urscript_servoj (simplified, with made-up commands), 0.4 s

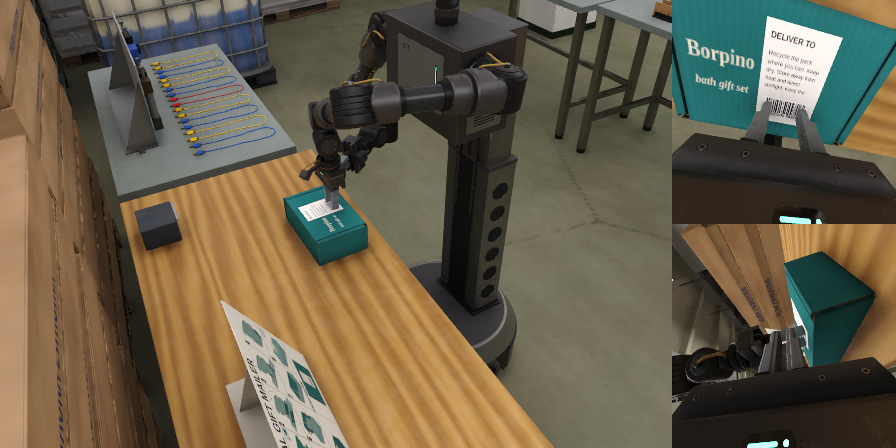R joints 5 37 -90 134 67 -15 -91, 359 -116 127, 91 40 -12, -14 0 -99, 9. L joints 97 -8 -118 100 -60 2 14, 420 -23 96, 0 0 -100, -3 -100 0, 36. Torso joints 781. Base. Camera 1002 1252 1117, -33 -71 -62, -88 47 -7
right: servoj([0.0930, 0.6477, -1.5707, 2.3358, 1.1712, -0.2574, -1.5851])
right: rq_move(235)
left: servoj([1.6919, -0.1394, -2.0655, 1.7388, -1.0485, 0.0320, 0.2525])
left: rq_move(171)
set_torso([0.781])
set_base([0.000, 0.000, 0.0000])

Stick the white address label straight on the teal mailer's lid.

right: servoj([0.0932, 0.6472, -1.5706, 2.3361, 1.1711, -0.2579, -1.5860])
right: rq_move(234)
left: servoj([1.7293, -0.1291, -2.0336, 1.7654, -1.0690, 0.0627, 0.2683])
set_base([0.000, 0.000, 0.0001])
